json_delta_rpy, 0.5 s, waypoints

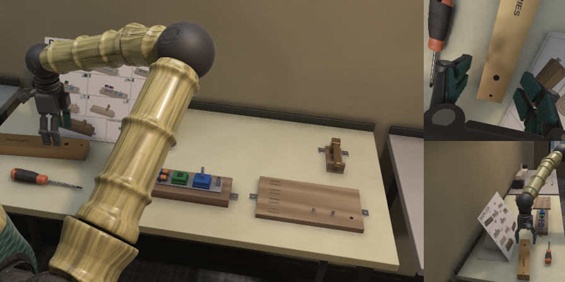R 652 152 86, 0 -1 -100, 98 20 -1, 78. Base. Camera -261 -536 910, 76 19 -62, 28 -96 5

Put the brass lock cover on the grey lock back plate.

{"arm": {"position": {"x": 5.9, "y": 37.1, "z": -12.0}, "rotation": {"roll": 0.4, "pitch": -0.3, "yaw": 0.1}}, "base": {"forward": 0.4, "left": 0.0, "turn_left": 0.0}}
